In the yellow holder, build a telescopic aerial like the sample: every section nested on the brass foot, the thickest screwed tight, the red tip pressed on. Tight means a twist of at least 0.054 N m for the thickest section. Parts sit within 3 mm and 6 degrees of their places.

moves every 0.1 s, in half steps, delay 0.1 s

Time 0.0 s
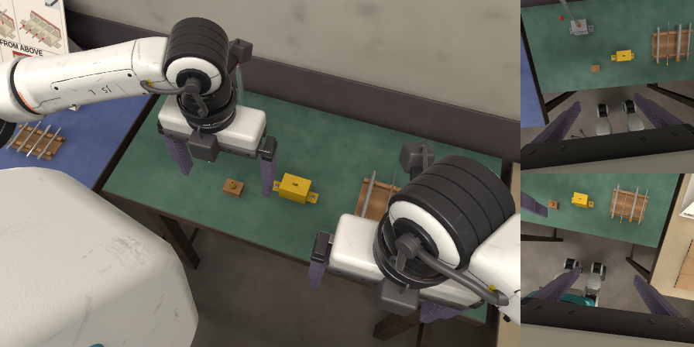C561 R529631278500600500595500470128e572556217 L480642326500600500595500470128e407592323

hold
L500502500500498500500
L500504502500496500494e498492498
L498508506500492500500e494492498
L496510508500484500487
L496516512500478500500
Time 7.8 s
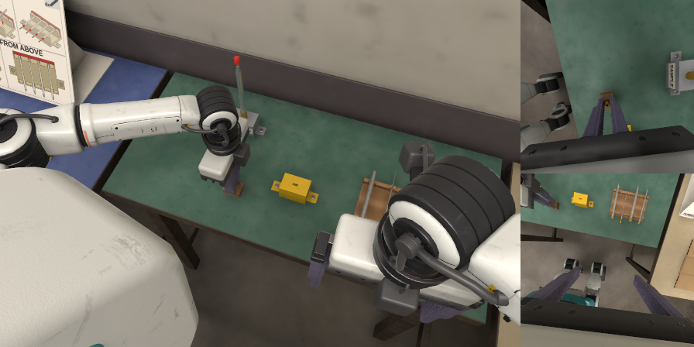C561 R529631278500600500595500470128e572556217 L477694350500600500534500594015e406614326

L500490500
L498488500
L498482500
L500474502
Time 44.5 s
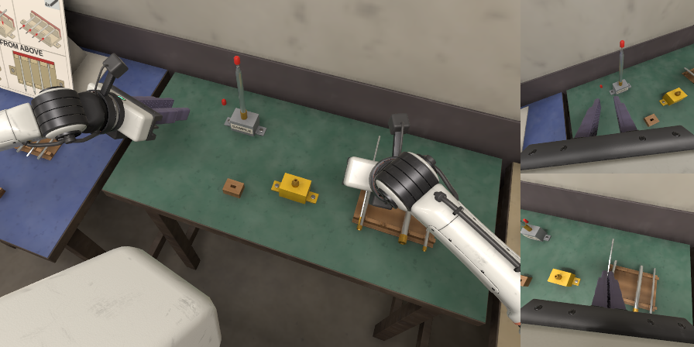C561 R545675344505586550597507478003e585620249 L451658375541571558581500442032e356609303

R470484507526494495500e506498488
R470482505524494495500e504506494
R470484505524496497500e504504494
R472482507524496497500e506508494
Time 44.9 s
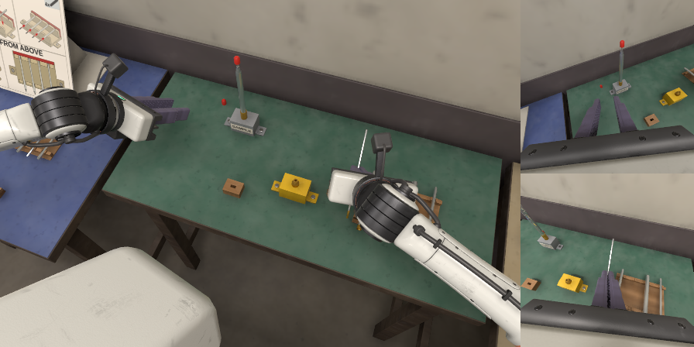C561 R538671345506575566598508483003e587621246 L451658375541571558581500442032e356609303

R472482505524494497500e504510496
R472482505524494497500
R472482507526494495500
R470482507526496495500
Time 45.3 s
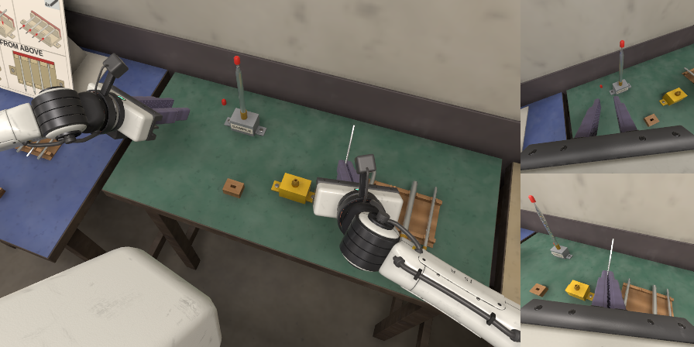C561 R532667347504561579599508488003e587622245 L451658375541571558581500442032e356609303

R468482507524496497500
R468482507524494497500
R470482505526494495500
R470482505526496495500
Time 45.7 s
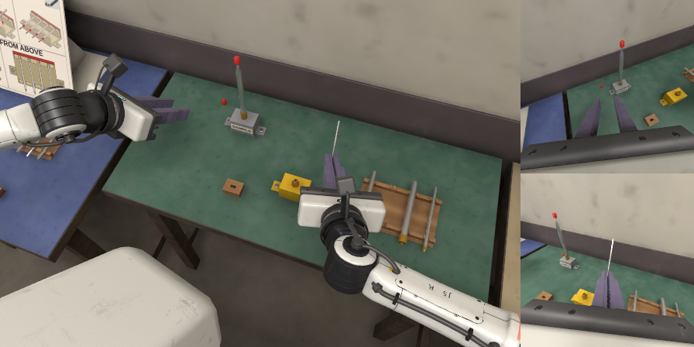C561 R525663348503544590600507493003e587626248 L451658375541571558581500442032e356609303

R470482505524496497500
R470480505524494497500e490516516
R474480505526494495500
R474484503524494495500
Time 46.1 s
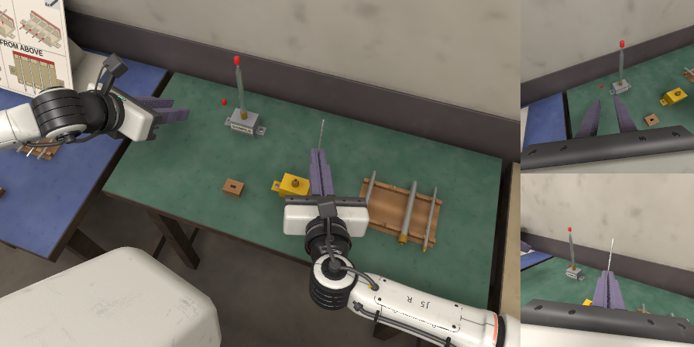C561 R518658349501526596600505498003e585631251 L451658375541571558581500442032e356609303

R474488503522496497500
R476490503520496497500
R478496501518496497500
R484504500516498498500
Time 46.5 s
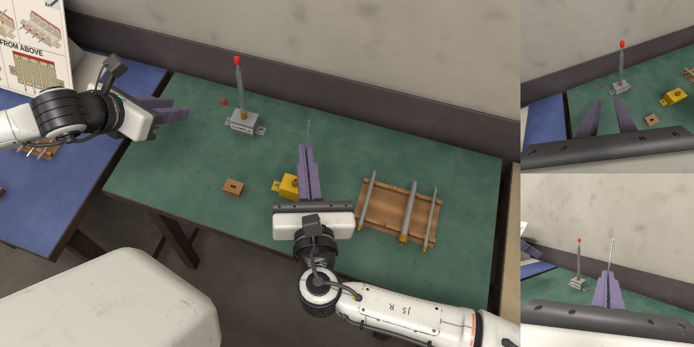C561 R513655350498510599600502502003e584637255 L451658375541571558581500442032e356609303

R490510502512498498500
R494514502506498500500e496512504
R496514500504498500500e494508504
R498510500
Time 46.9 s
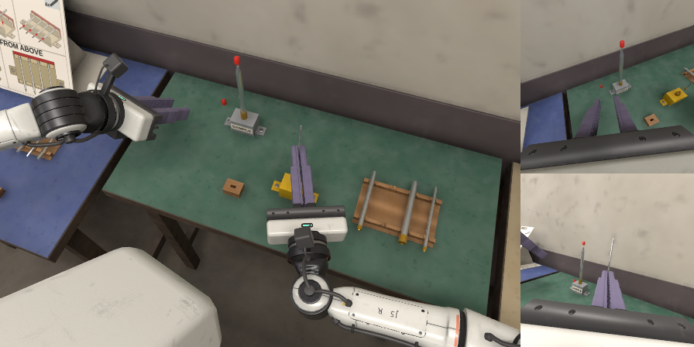C561 R510657350496501600600500504003e582641257 L451658375541571558581500442032e356609303

R500510502
hold
R500500500
hold
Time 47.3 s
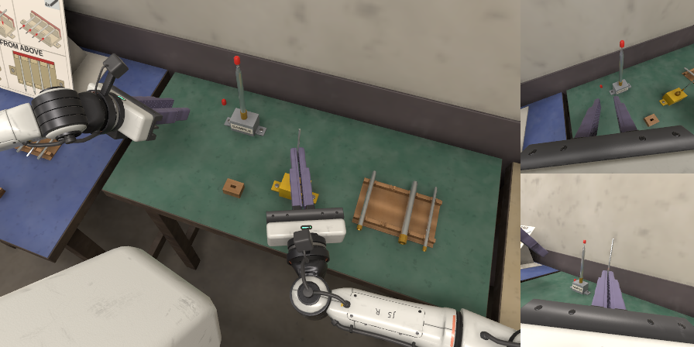C561 R510659351495500600600500505003e582643257 L451658375541571558581500442032e356609303

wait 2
R500502500
hold
R502504502
R502506502
R502508502
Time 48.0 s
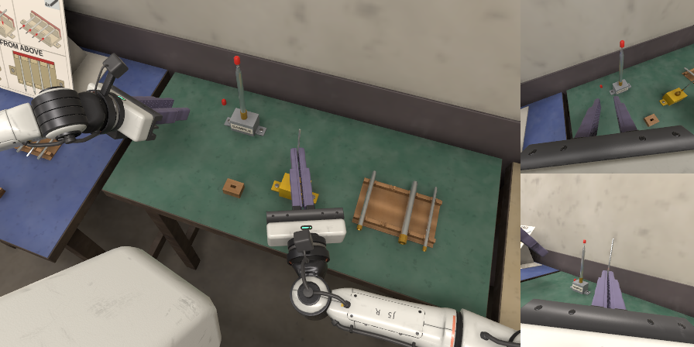C561 R510659351495500600600500505003e582643257 L451658375541571558581500442032e356609303

R500506502
R500504502
hold
R500502500
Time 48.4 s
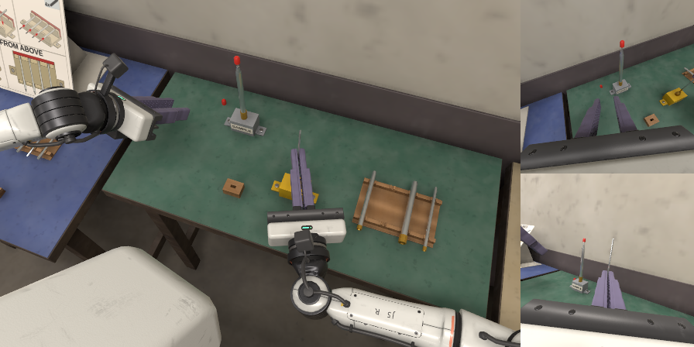C561 R510660351495500600600500505003e582644257 L451658375541571558581500442032e356609303

hold
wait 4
R500500498
hold
hold
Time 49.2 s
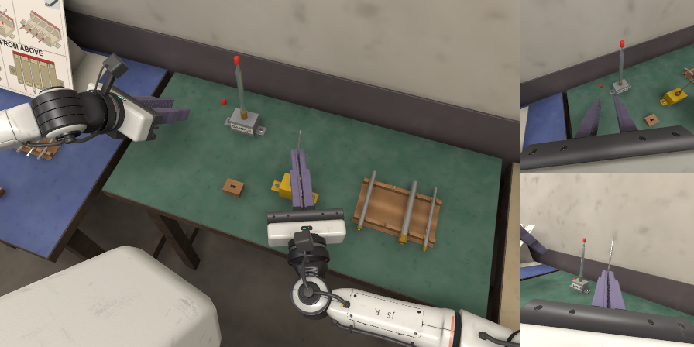C561 R510661351495500600600500505003e582644257 L451658375541571558581500442032e356609303

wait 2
R498500500
hold
R498500500
R498498500
hold
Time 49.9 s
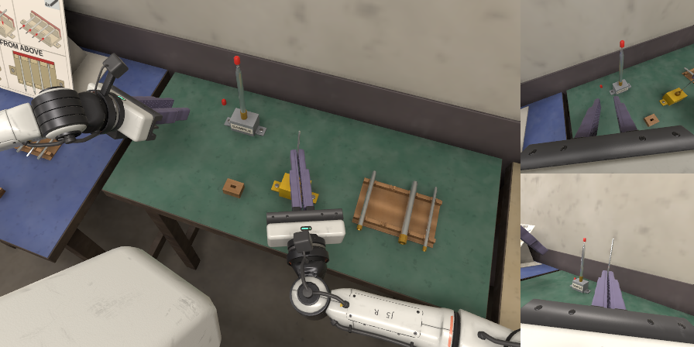C561 R510661351495500600600500505003e582644257 L451658375541571558581500442032e356609303

hold
hold
R500506500
R502512498
hold
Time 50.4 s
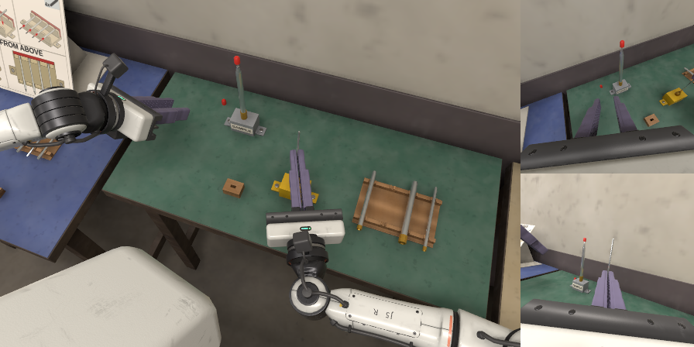C561 R510661351495500600600500505003e582644257 L451658375541571558581500442032e356609303

hold
hold
R500500502
hold
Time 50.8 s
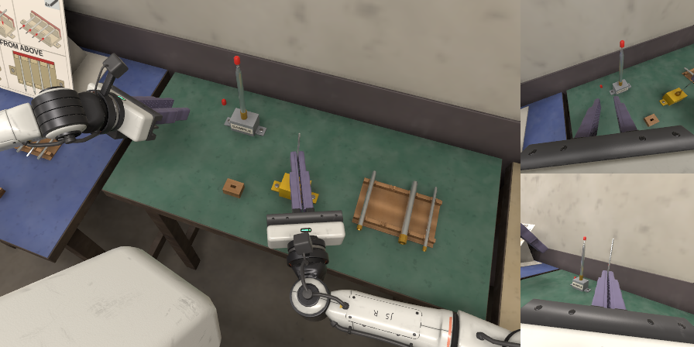C561 R510662351495500600600500505003e582645257 L451658375541571558581500442032e356609303

R498504502
R500506500
R500506500
hold
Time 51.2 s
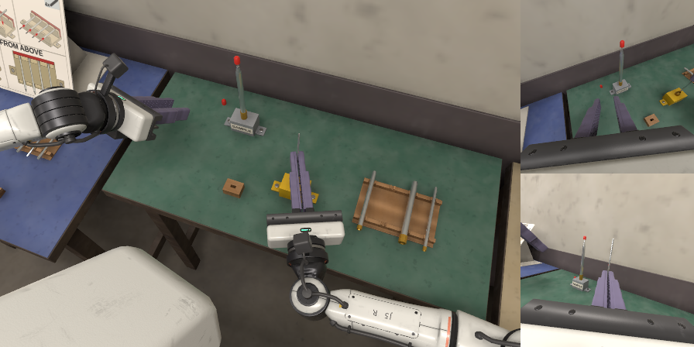C561 R510663351495500600600500505003e582645257 L451658375541571558581500442032e356609303

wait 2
R500502500
hold
R500504500
hold
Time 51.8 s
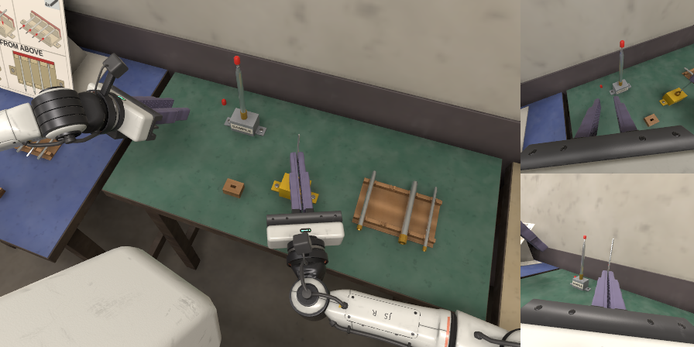C561 R510663351495500600600500505003e581646257 L451658375541571558581500442032e356609303

R500502498
hold
R500502500
hold
R500502500500500500528
hold
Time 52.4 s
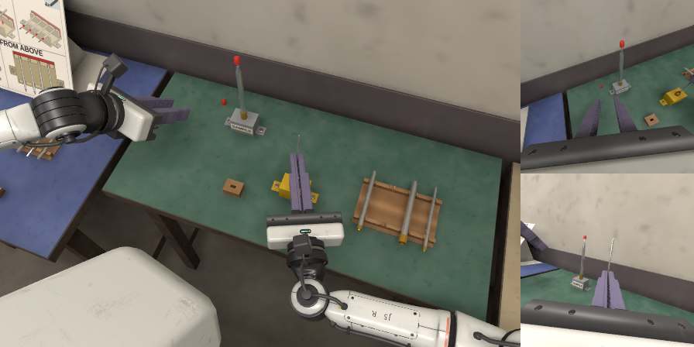C561 R510664351495500600600500505003e581646257 L451658375541571558581500442032e356609303

hold
hold
hold
hold
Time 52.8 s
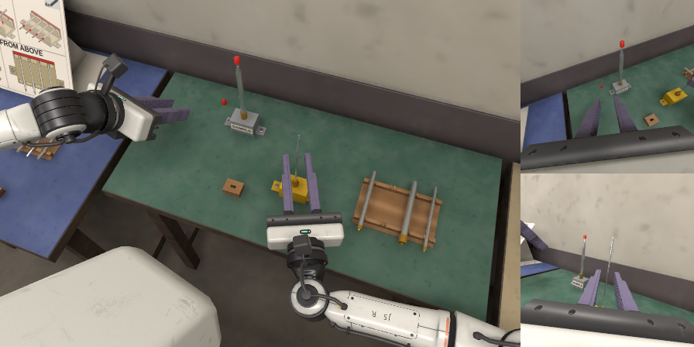C561 R510664351495500600600500505031e581646257 L451658375541571558581500442032e356609303

hold
hold
hold
hold
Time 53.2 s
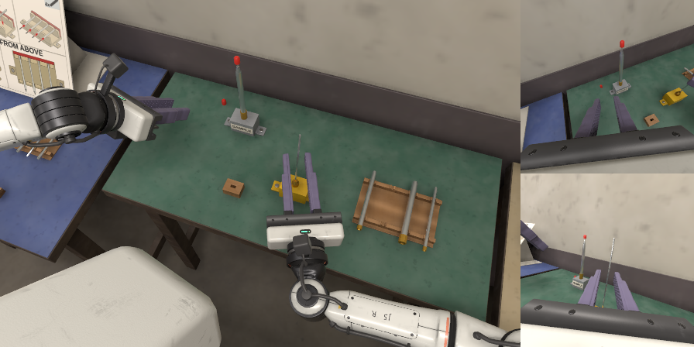C561 R510664351495500600600500505031e581646257 L451658375541571558581500442032e356609303

R500498496
R500498492e502492500
R500498488
R502498484
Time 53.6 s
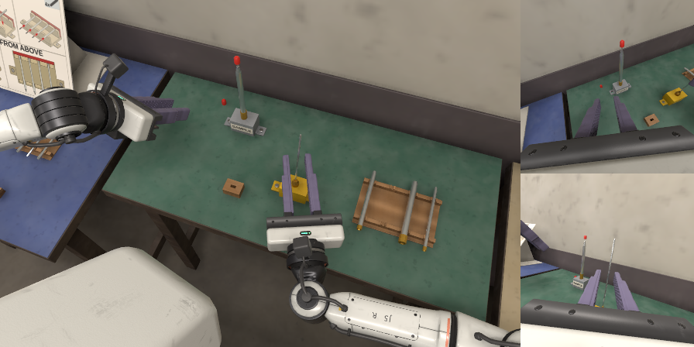C561 R510664350495499600600500505031e582646257 L451658375541571558581500442032e356609303

R505498478498502500500
R507500472496502500500
R511502472494502500500
R519504471490502502500
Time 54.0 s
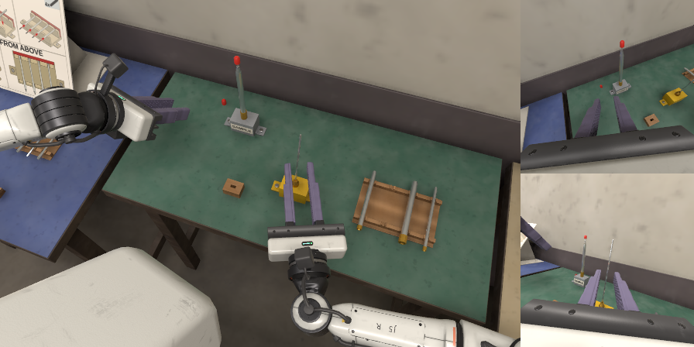C561 R511663344496502600600500504031e583645255 L451658375541571558581500442032e356609303

R525506477484502502500
R534510485478504503500e521464469
R542514491474506505500
R546516495470506505500
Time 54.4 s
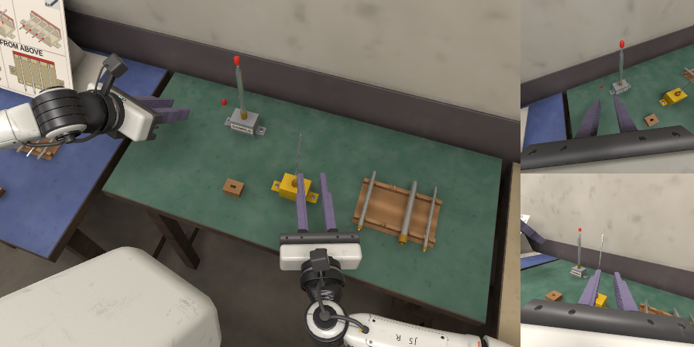C561 R517665340499515599600503501031e587641248 L451658375541571558581500442032e356609303

R548516497468506503500
R548514497470506503497
R546516497470506505500
R546518497470506505500
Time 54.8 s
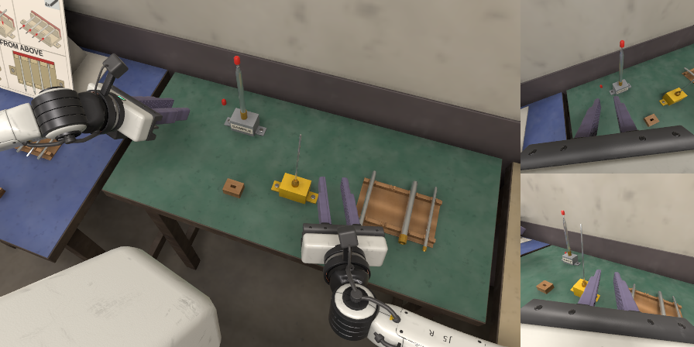C561 R528669339502537593600505495031e591633240 L451658375541571558581500442032e356609303

R546518495468506505500e505466476
R548516495468508505500
R548516495470508505500
R546514495470506505500
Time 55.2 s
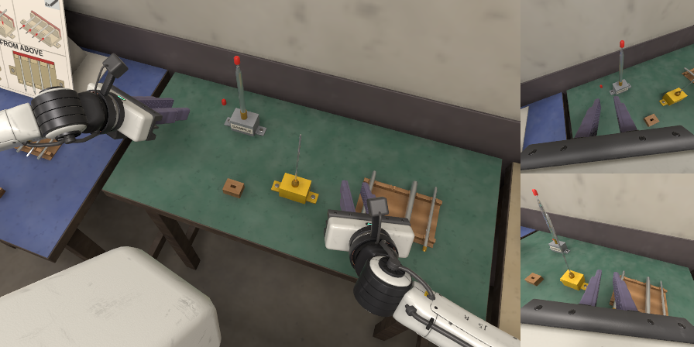C561 R538672338505558581599507489028e592627234 L451658375541571558581500442032e356609303

R546514495468506505500
R546516495468506505500
R546516493470506503500
R548514493470506503500e492484512
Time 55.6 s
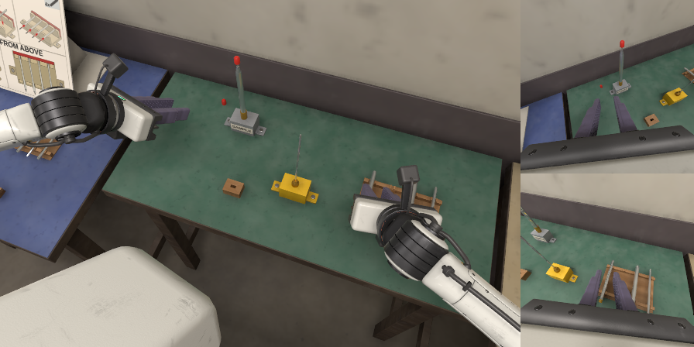C561 R549676337505576565598508483028e592623233 L451658375541571558581500442032e356609303

R548514493470506505500e492484512
R546514493470506505497
R544512491468506505500
R544512491468506503500
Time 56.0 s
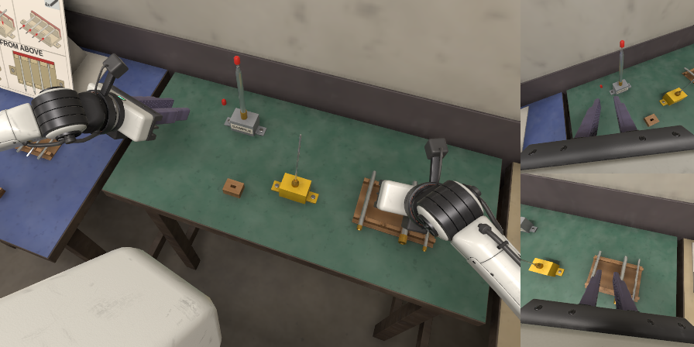C561 R559679335505589546597507477028e591621236 L451658375541571558581500442032e356609303

R544512491470506503500
R544510491470508503500
R544512493472508503500
R542516495474506503500
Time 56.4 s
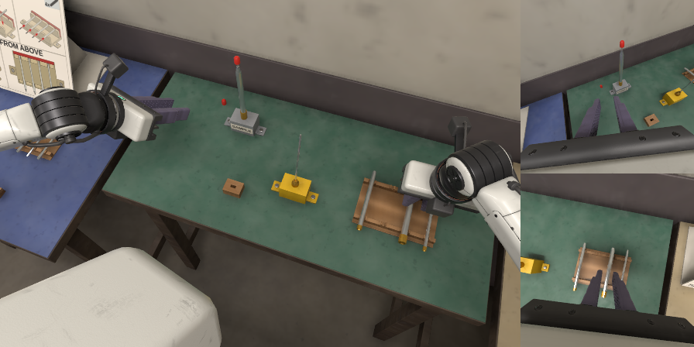C561 R569681333503597523596504471025e588619243 L451658375541571558581500442032e356609303

R538522495476504503500
R534526495478504503500
R526534497482504503500e481506533
R518538499488504500500
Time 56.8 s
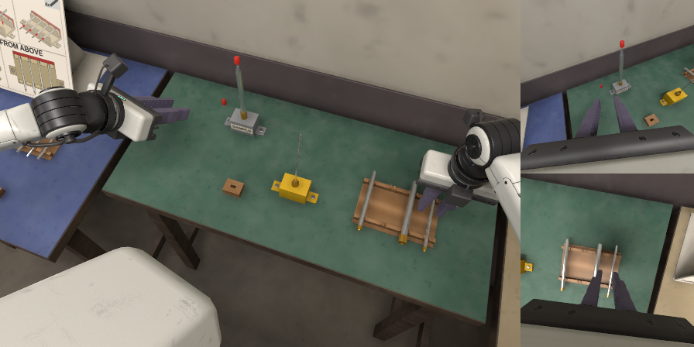C561 R577686331501600505594501467025e583621252 L451658375541571558581500442032e356609303

R512536502494502500500
R508534502496500500500
R506528500
R502522500
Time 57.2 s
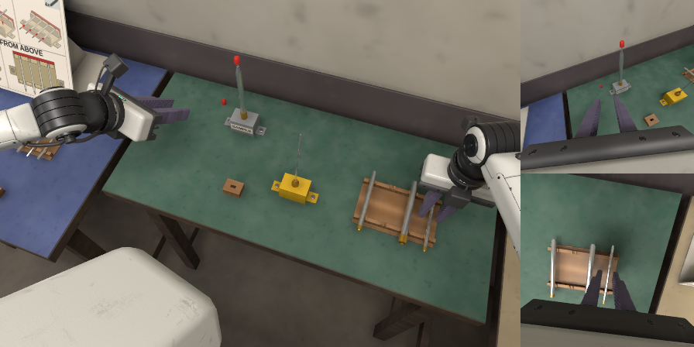C561 R579694332500600500594500466025e581623256 L451658375541571558581500442032e356609303

R500514500
R500510500
hold
hold
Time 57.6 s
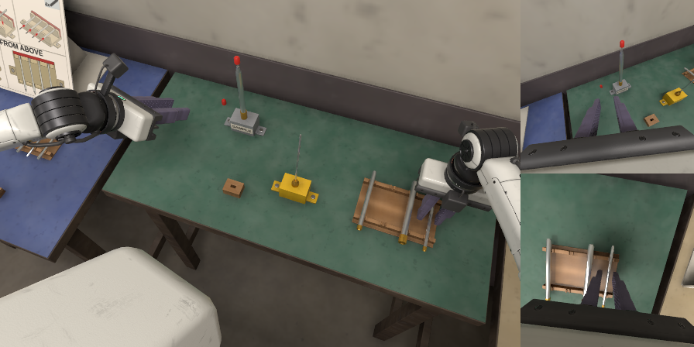C561 R579697331500600500594500466025e581625256 L451658375541571558581500442032e356609303

hold
R500500500500500500496
R502500500
hold
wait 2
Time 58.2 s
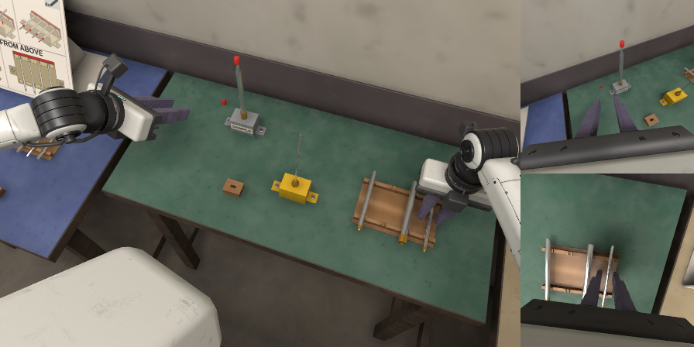C561 R580697331500600500594500466022e582625256 L451658375541571558581500442032e356609303

R500500500500500500496
hold
hold
R500500500500500500496
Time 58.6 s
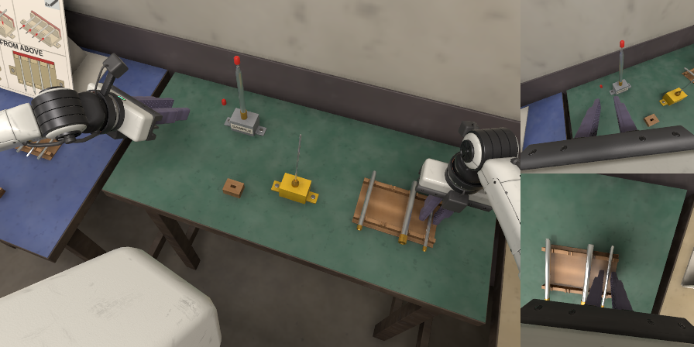C561 R580697331500600500594500466017e582625256 L451658375541571558581500442032e356609303

hold
R500500500500500500497
hold
R500500500500500500497
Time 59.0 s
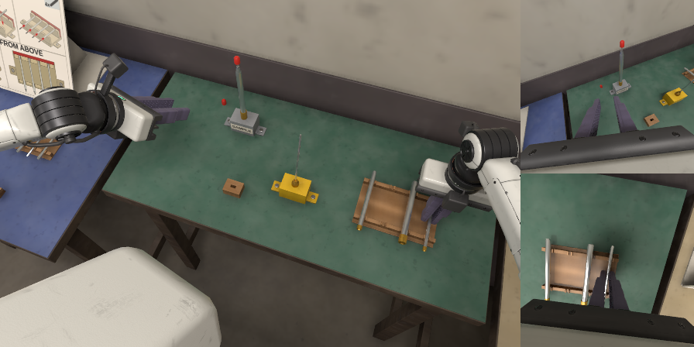C561 R580697331500600500594500466009e582625256 L451658375541571558581500442032e356609303

hold
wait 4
R500498500
R500496500
R502490500
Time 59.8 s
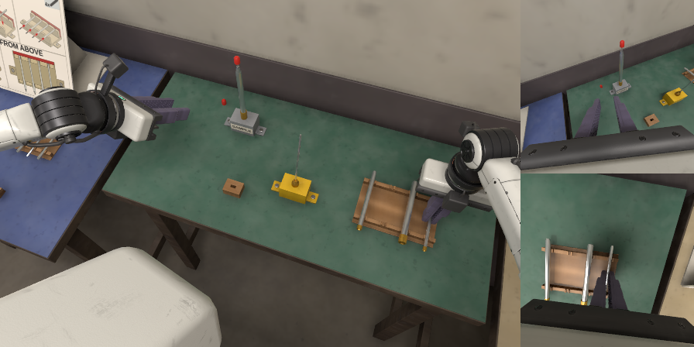C561 R580697331500600500594500466006e582625256 L451658375541571558581500442032e356609303

R502486500
R500482500
R498476502
R492472504504500498500
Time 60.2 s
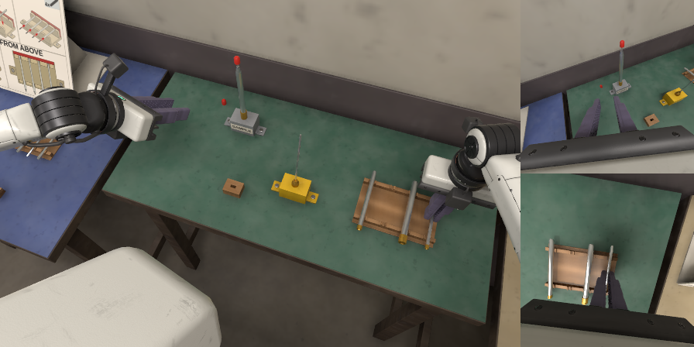C561 R580694331500600500594500466006e581624256 L451658375541571558581500442032e356609303

R488470504508500498500
R484466504512498498500
R478466507514496500500e511480474
R472464509518496499500
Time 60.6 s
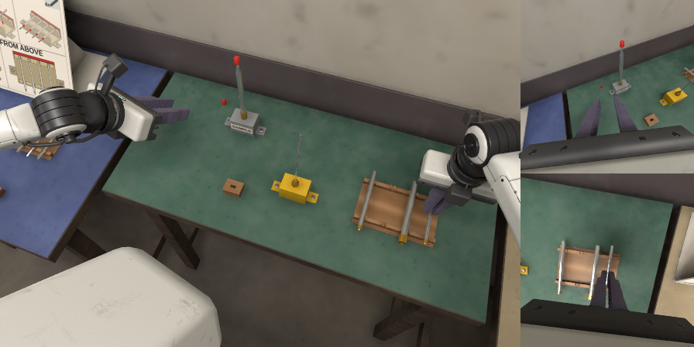C561 R577686333502600508594501467006e583621253 L451658375541571558581500442032e356609303

R468462511522496497500
R466460511524496497500
R464460511524494497500
R464462511524494497500
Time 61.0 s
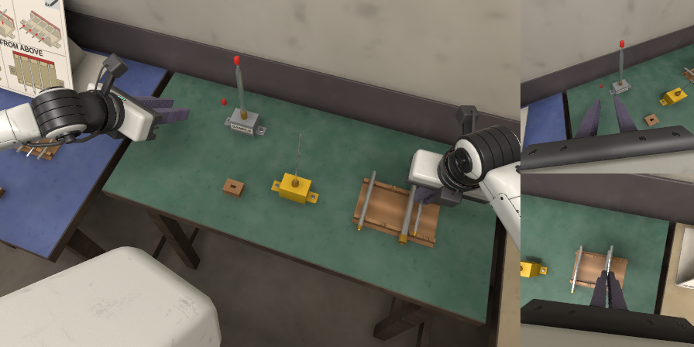C561 R570678335503597525595504471006e586618247 L451658375541571558581500442032e356609303

R466460511526494497500
R468460509526494497500
R468460509524496497500
R468458511524496497500e505490478
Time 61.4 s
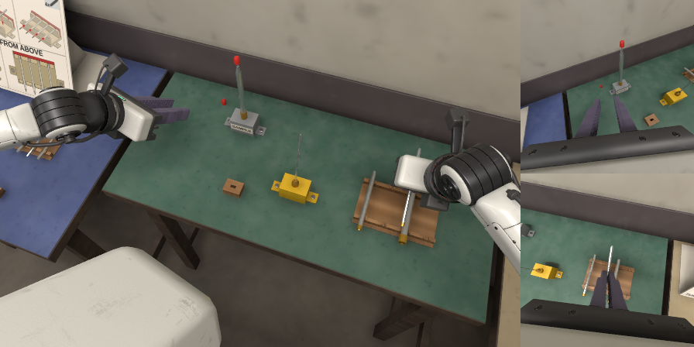C561 R562669337505590543597506476006e588617240 L451658375541571558581500442032e356609303

R468456511524494495500
R466458511524494495500
R464460511526494497500
R464462509526494497500
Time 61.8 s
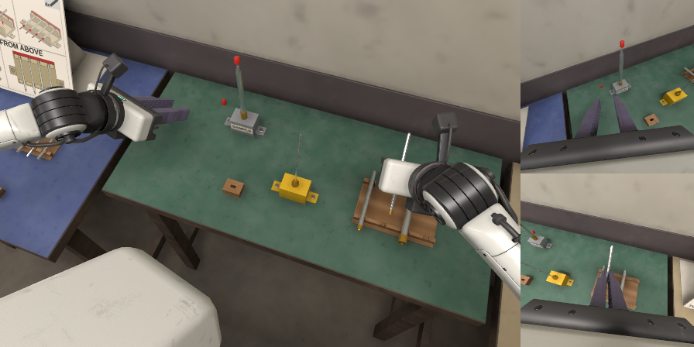C561 R555659340506580560598507481006e589615236 L451658375541571558581500442032e356609303

R464460507526496497500
R462458507524496497500
R464458507524494495500
R466458509526494495500
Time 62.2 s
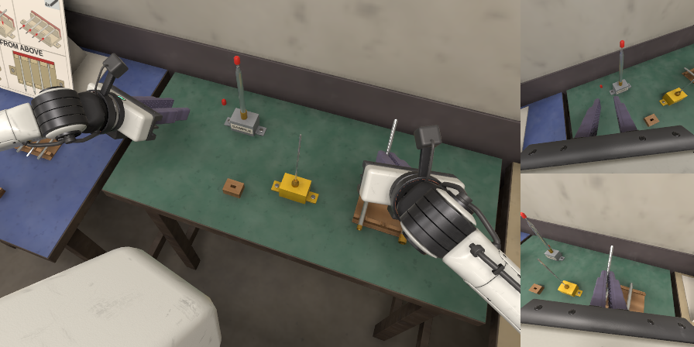C561 R547650342505567574599508486006e590615233 L451658375541571558581500442032e356609303

R468456509526494497500e498494496
R468456509524494497500e498492498
R466456509524494497500e498496502
R466458509526496497500
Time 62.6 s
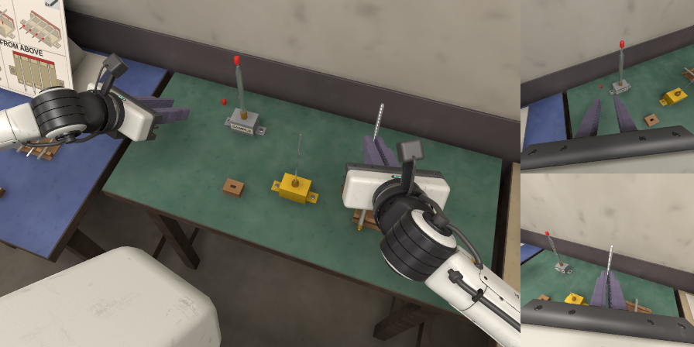C561 R539640344504551586599507492006e590614233 L451658375541571558581500442032e356609303

R466456507526496495500
R464456507526494495500
R462458509526494497500
R462458509526494497500
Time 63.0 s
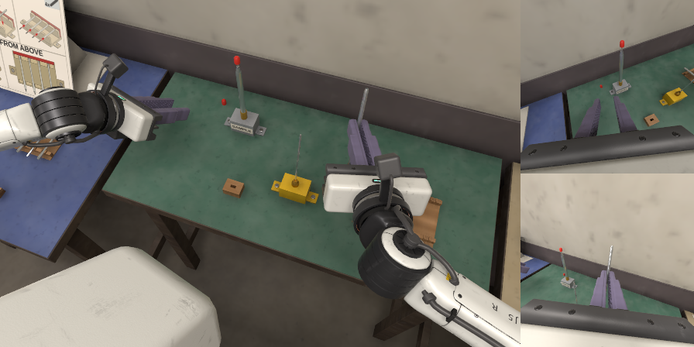C561 R531631345502533594600505497006e590614235 L451658375541571558581500442032e356609303

R464456509524496495500
R462460507524496495500e489494522
R460464505524494497500
R460472507520496497500
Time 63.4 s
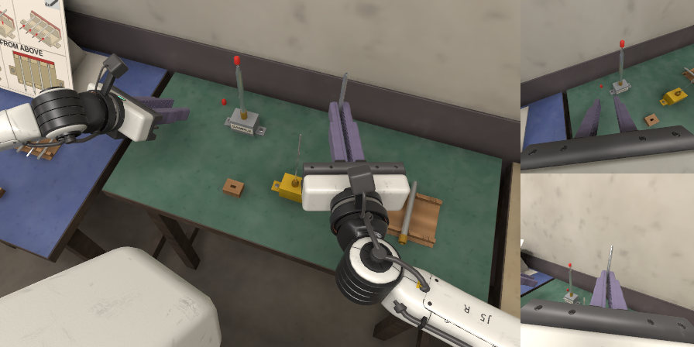C561 R523622347499515599600502501006e588614239 L451658375541571558581500442032e356609303

R462482509516496498500
R466492509514496498500
R472498507510498500500
R476502507508500500500
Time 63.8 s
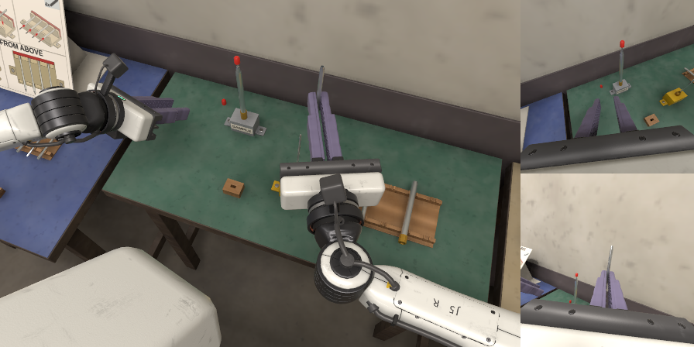C561 R515618349496504600600500504006e585615246 L451658375541571558581500442032e356609303

R480502507506500500500
R486508504
R492510502e494498508
R494510502
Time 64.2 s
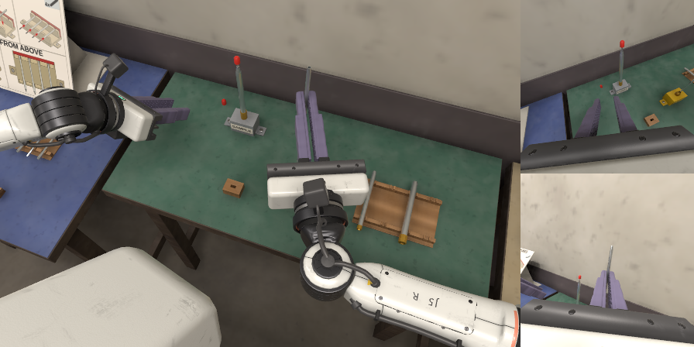C561 R511619350496500600600500504006e583617251 L451658375541571558581500442032e356609303

R498506500500500498500
hold
hold
hold
R500502500
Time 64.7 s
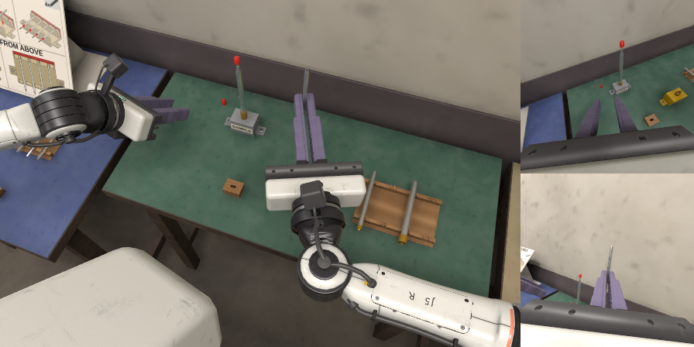C561 R511620350496500600600500504006e582616252 L451658375541571558581500442032e356609303

hold
R500504502
R498506502
R498508502
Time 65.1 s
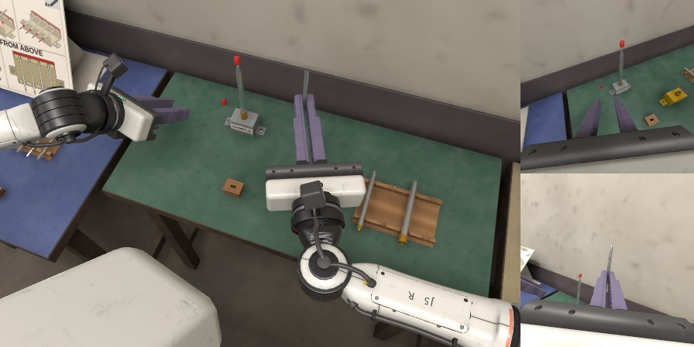C561 R511621351496500600600500504006e582617252 L451658375541571558581500442032e356609303

R500506502
hold
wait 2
R500502500
R498504502
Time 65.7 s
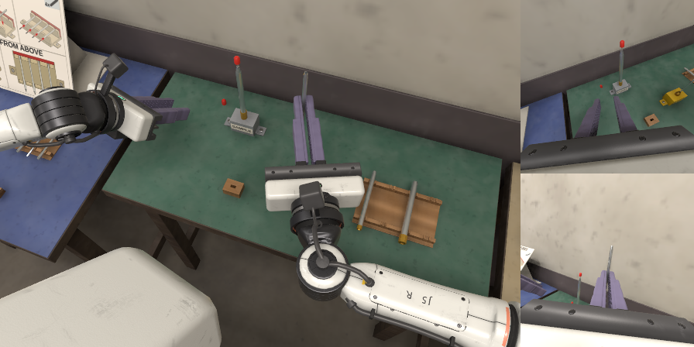C561 R511622351496500600600500504006e582617252 L451658375541571558581500442032e356609303

R498506502
R500506502
hold
R500502500
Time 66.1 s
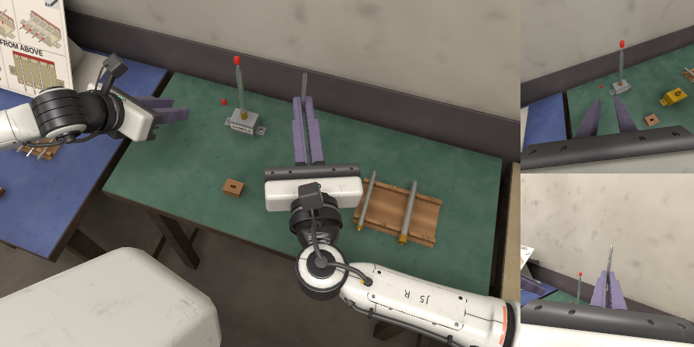C561 R510623351496500600600500504006e582618253 L451658375541571558581500442032e356609303

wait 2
R500502500
R500504498
R500508498
R500510500
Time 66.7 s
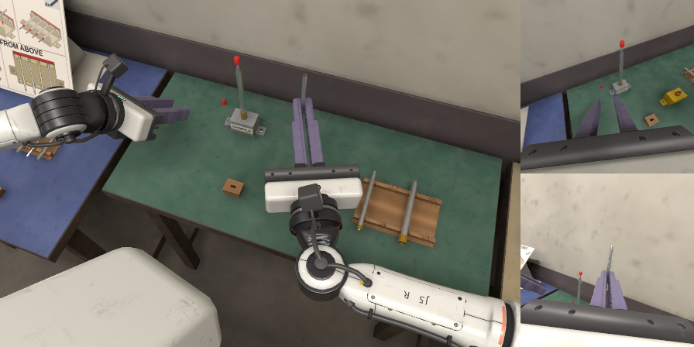C561 R510624351496500600600500504006e582619253 L451658375541571558581500442032e356609303

R498512500
R498516498
R498520500
R496524500e500508506
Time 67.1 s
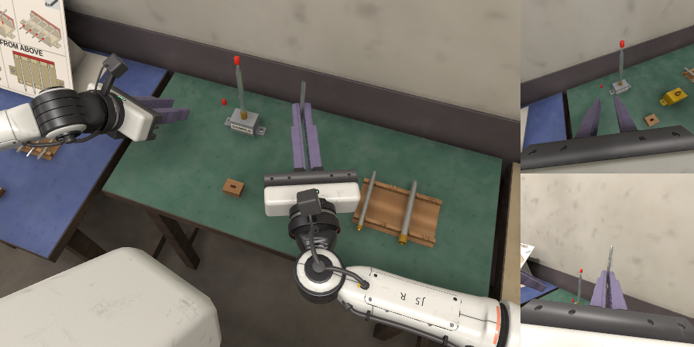C561 R510627351496500600600500504006e582620254 L451658375541571558581500442032e356609303

R496528500e500508506
R498528500
R502528500
R502528500
